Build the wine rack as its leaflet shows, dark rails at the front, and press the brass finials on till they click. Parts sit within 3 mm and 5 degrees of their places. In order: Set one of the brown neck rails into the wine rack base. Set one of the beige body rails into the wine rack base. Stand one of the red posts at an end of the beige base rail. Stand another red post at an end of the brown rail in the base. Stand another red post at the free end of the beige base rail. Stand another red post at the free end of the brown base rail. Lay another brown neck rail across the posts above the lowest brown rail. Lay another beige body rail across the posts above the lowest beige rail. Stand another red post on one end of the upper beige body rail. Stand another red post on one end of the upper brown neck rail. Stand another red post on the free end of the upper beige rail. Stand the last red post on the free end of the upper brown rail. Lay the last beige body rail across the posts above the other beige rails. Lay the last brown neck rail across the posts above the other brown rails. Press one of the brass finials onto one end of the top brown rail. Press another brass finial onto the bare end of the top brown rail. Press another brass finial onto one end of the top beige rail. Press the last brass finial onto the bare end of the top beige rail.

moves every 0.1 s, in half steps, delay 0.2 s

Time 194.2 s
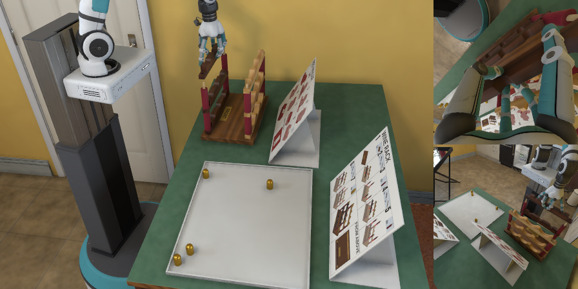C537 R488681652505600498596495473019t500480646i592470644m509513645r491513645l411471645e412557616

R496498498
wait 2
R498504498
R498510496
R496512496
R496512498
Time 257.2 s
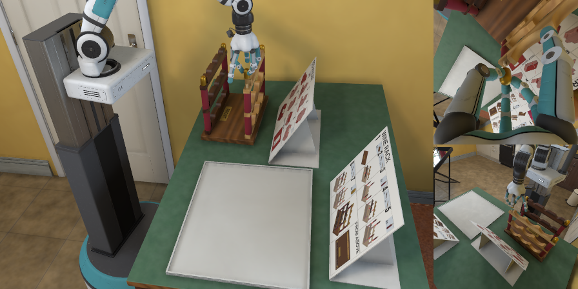C537 R519676602505600496592494461017t500484645i589471645m509514646r490514646l408470644e428562602

R498524498
R496524498t500530477l502501501
R496518498
R496514500
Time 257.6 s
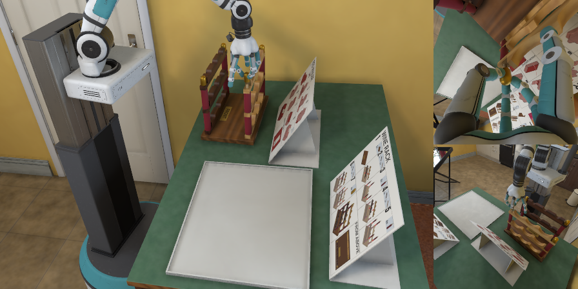C537 R519681602505600496592493461017t500484645i589471645m510514646r490514646l409471644e429563602

R496512500
R496512500
R496512498
R496512498
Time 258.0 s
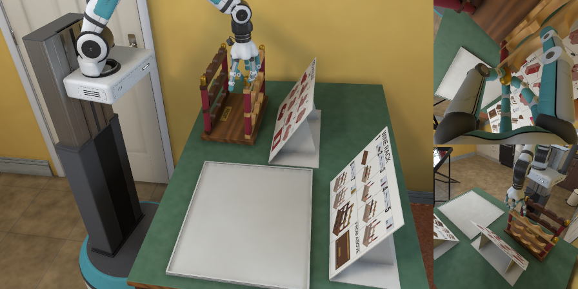C537 R519684602506600496592493461017t500484645i589471645m510514646r490514646l411471645e430564602

R498512498
R498514500
R496520500
R496526500
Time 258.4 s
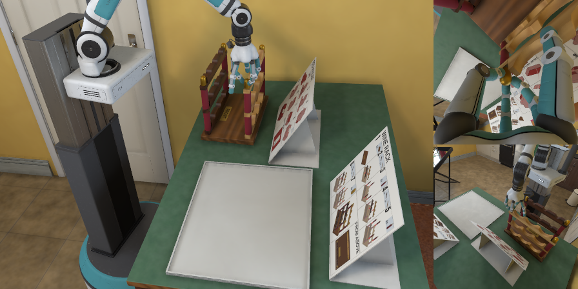C537 R519687602506600496592493461017t500485645i589471645m510514646r490514646l411471645e432565602

R496532498t500530476r517475479
R496536498
R494538499
R494538499
